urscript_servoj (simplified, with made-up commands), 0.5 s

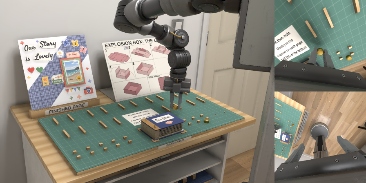R joints 158 7 -123 137 -27 33 -141, 305 -86 1318, 0 0 -100, 0 -100 0, 110. L joints 59 57 -93 108 -66 -24 -38, 387 381 906, 0 0 -100, 12 -99 0, 21. Torso joints 917. Base. Camera -842 189 1448, 89 27 -37, 30 -95 3
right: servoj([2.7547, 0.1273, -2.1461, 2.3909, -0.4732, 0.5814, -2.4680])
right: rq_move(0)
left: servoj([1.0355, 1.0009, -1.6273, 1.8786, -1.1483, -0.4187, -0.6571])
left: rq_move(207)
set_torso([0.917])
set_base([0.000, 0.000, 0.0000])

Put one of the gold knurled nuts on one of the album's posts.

right: servoj([2.7546, 0.1267, -2.1456, 2.3919, -0.4728, 0.5800, -2.4668])
left: servoj([1.0328, 1.2147, -1.6545, 2.1279, -1.1388, -0.4543, -0.3892])
left: rq_move(226)
set_base([0.000, 0.000, -0.0002])
